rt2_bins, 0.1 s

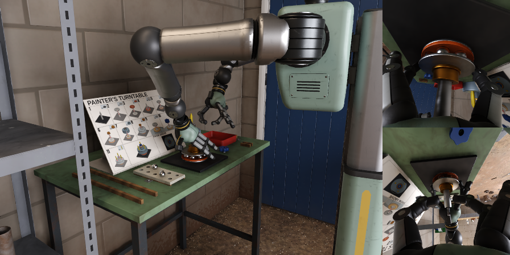R 461 -180 132, 6 54 -84, -98 18 4, 23, tips 0 -22 129, 23 103 129, 0 19 130, -23 103 129. L 480 -72 41, -6 -53 -85, 100 -4 -5, 99, tips 0 59 145, 23 -90 139, 0 -57 147, -23 -90 139. Base. Camera -15 979 425, 42 -87 -24, -90 -43 -1

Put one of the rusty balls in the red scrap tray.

0 128 128 128 128 128 128 209 128 128 128 128 128 128 128 128 128 128 128 128 128 128 128 128 128 128 85 128 128 128 128 130 129 128 128 128 128 130 129 128 128 128
